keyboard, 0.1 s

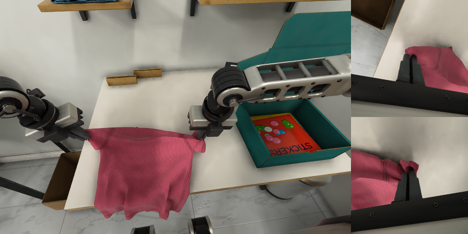R 81 391 257, -11 99 12, 99 10 9, 3. L -281 388 249, 17 96 22, 91 -24 35, 3. Base. Head -8 50. Camera 1248, 0 77 64, 100 0 0

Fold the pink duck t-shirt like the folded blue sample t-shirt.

R> d2 r5 w4 i1 q1 j1 x3 L> a1 r5 i1 e1 x3
